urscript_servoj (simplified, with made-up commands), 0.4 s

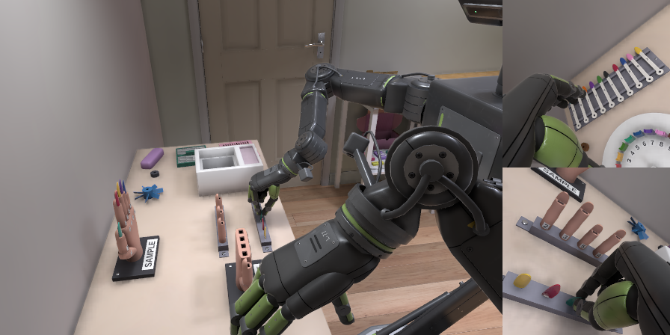R joints 90 59 -113 129 -151 71 -83, 453 -228 49, 12 0 -99, 98 -17 12, 0, tips 15 39 124, 17 52 126, 6 44 72, -10 40 64, -21 39 57. L joints 70 54 -35 109 63 -102 37, 495 297 270, 0 0 -100, -100 0 0, 96, tips 15 12 123, 21 -106 124, 4 -106 125, -13 -107 122, -28 -104 102. Torso joints 354. Base. Camera 569 554 609, -10 -87 -47, -99 13 -3
right: servoj([1.5687, 1.0338, -1.9689, 2.2479, -2.6439, 1.2392, -1.4414])
right: rq_move(255)
right: set_thumb([0.015, 0.039, 0.124])
right: set_index([0.017, 0.052, 0.126])
right: set_middle([0.006, 0.044, 0.072])
right: set_ring([-0.010, 0.040, 0.064])
right: set_little([-0.021, 0.039, 0.057])
left: servoj([1.2130, 0.9485, -0.6073, 1.9103, 1.0964, -1.7839, 0.6411])
left: rq_move(0)
left: set_thumb([0.015, 0.012, 0.123])
left: set_index([0.021, -0.106, 0.124])
left: set_middle([0.004, -0.106, 0.125])
left: set_ring([-0.013, -0.107, 0.122])
left: set_little([-0.028, -0.104, 0.102])
set_torso([0.354])
set_base([0.000, 0.000, 0.0000])

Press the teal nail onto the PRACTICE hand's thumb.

right: servoj([1.6177, 1.0448, -1.9404, 2.2708, -2.5727, 1.2637, -1.4783])
right: set_thumb([0.016, 0.051, 0.120])
right: set_index([0.018, 0.041, 0.121])
right: set_middle([0.006, 0.044, 0.067])
right: set_ring([-0.010, 0.040, 0.059])
right: set_little([-0.021, 0.040, 0.054])
set_base([0.000, 0.000, 0.0001])
